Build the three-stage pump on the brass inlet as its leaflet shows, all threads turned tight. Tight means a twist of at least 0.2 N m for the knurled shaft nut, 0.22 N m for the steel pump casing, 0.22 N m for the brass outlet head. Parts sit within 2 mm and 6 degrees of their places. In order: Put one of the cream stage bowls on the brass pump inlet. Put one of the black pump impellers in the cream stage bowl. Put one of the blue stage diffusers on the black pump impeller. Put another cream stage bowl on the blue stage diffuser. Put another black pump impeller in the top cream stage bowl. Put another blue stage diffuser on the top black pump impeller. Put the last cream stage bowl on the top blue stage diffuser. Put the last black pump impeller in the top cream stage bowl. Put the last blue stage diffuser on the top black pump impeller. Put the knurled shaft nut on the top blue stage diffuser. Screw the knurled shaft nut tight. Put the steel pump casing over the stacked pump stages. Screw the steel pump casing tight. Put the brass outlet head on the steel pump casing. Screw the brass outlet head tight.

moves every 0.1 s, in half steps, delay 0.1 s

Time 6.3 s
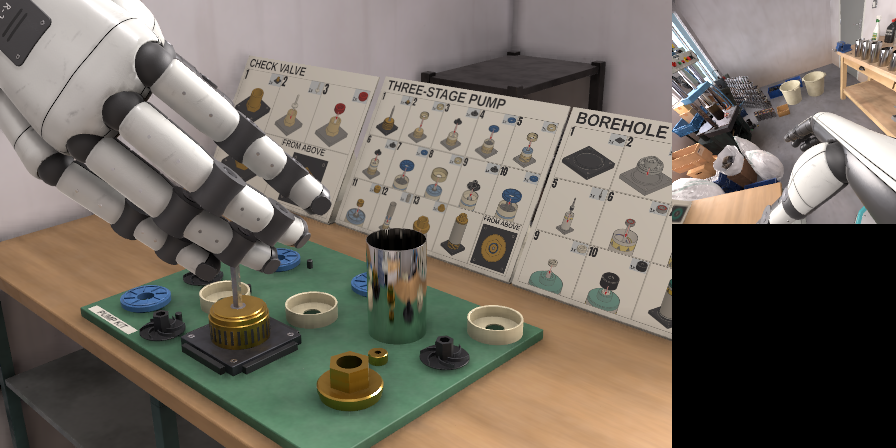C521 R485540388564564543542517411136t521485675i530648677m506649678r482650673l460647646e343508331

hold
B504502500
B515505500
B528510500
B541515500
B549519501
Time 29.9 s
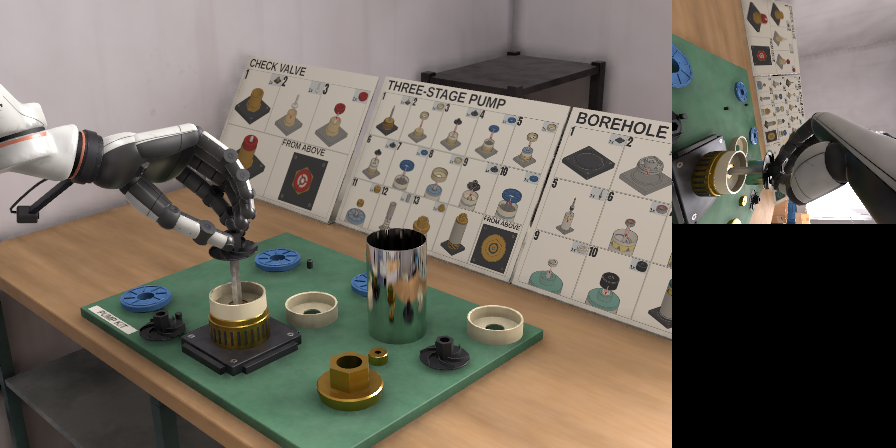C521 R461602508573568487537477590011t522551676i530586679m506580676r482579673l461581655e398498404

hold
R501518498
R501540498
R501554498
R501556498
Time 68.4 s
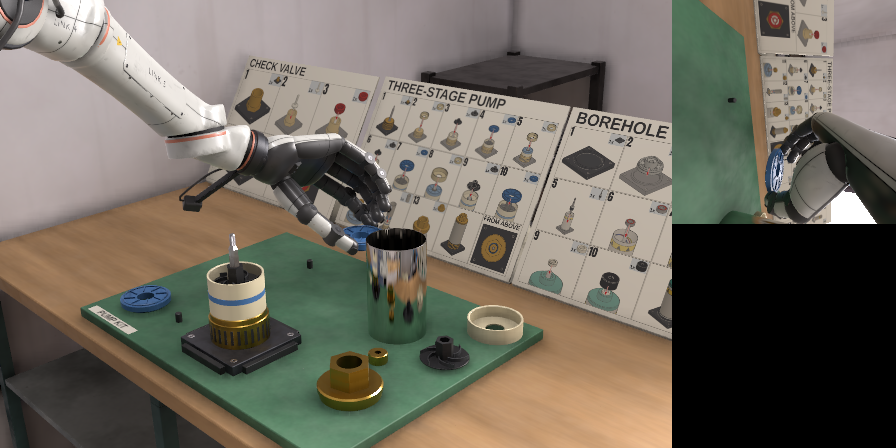C521 R502616545570567477539492592066t521521676i530613678m506605677r482603673l461606655e418518448

R416440422t502512499i500489499
R412442420t502510499
R412444420t502508499i500490499m500501500
R411442419t501507499i499491499
R412444420
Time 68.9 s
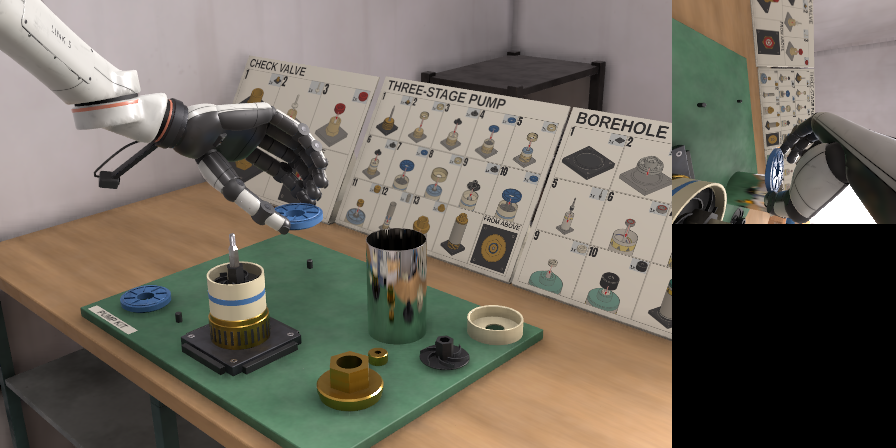C521 R479600525571567478538491592066t522521676i530613678m506605677r482603673l461606655e405502424

R412448420t501510499i499490499
R431476434t501513499i500489499m500499500
R460516459t501514499i500488499
R483536483t501515499m500498500r500499500
Rt501513499m500499500
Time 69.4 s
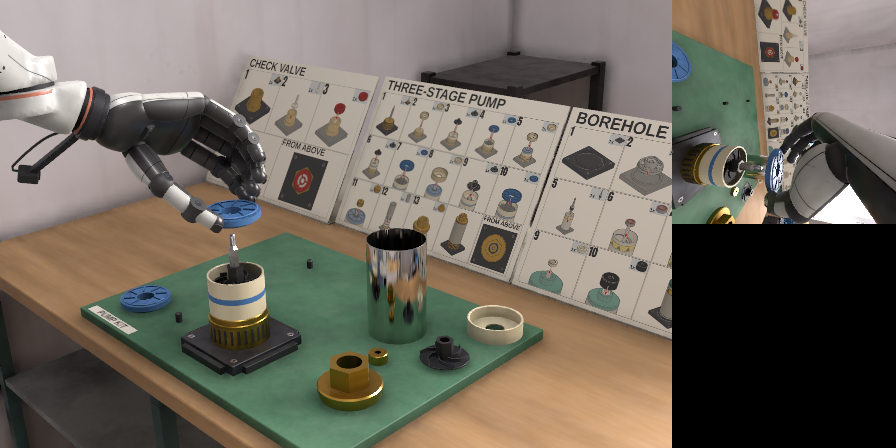C521 R461594509570567477538491592066t521521676i530613678m506604677r482603673l461606655e398498402

R501504498t501511499i499489499
Rt501508499i499490499m500501500
Rt501507499i499491499
Rt501506500m500502501
R501502498t501507500
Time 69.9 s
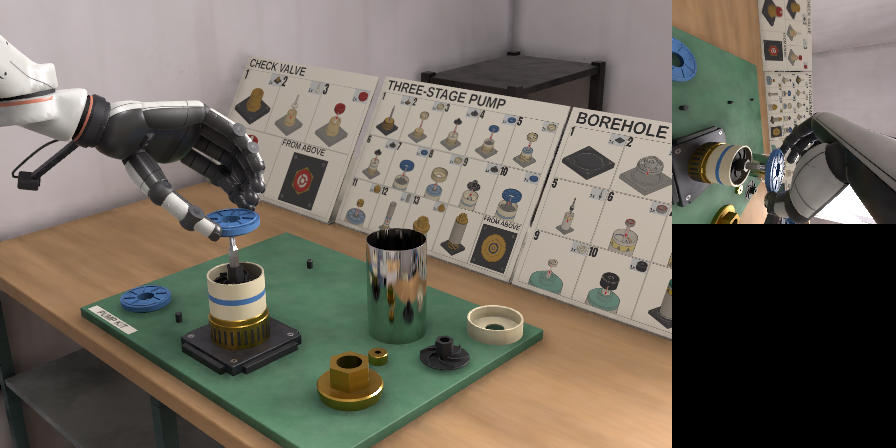C521 R461596509570567476539492592066t521520676i530613678m506604677r482602673l461606655e398498404

R501514498t501510499i500490499
R501528498t501511499m500499500
R501542498501500498500i500491499
R499552497t501510499
R499552497t501509499i500492499
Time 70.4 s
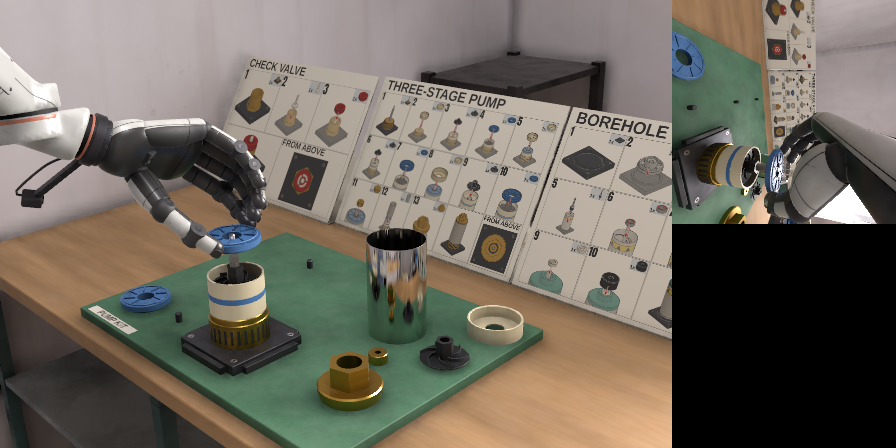C521 R461605509570567475540492591067t521520677i530612678m506604678r482602673l461606655e398499410

R501542498t501508500m500501500
R501528498
R501516498t501507500
R501510498t501508499
R501510496
